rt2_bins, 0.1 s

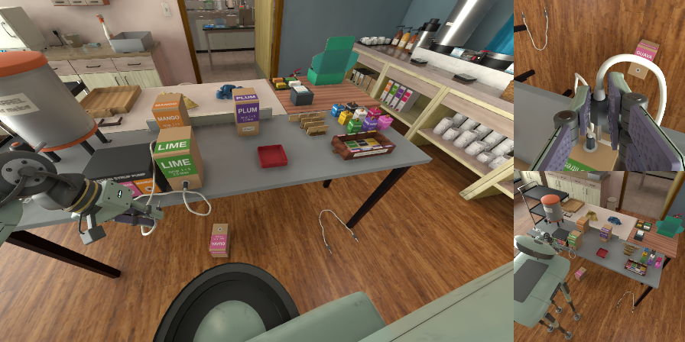R 529 165 928, 9 -41 -91, 8 91 -40, 15. Base. Camera 231 -26 1346, 64 -22 -74, -32 -95 0

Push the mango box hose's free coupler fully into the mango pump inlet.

0 128 138 127 127 127 131 255 128 128 128
